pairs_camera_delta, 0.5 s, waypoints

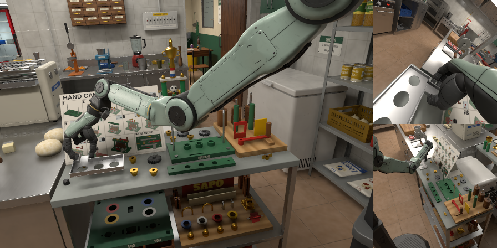R -379 115 924, 5 92 39, -97 13 -18, 30, tips 20 32 149, 30 81 150, 8 81 149, -14 52 67. Camera 515, -5 -92 -39

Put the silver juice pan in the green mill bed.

position x=-1 y=-62 z=-26 rotation rx=-0.1 ry=+0.5 rz=+0.1 grip=-14 thumb thumb_x=+2 thumb_y=+30 thumb_z=-10 index index_x=-2 index_y=-16 index_z=-5 middle middle_x=-1 middle_y=-13 middle_z=-5 ring ring_x=+0 ring_y=+0 ring_z=+0
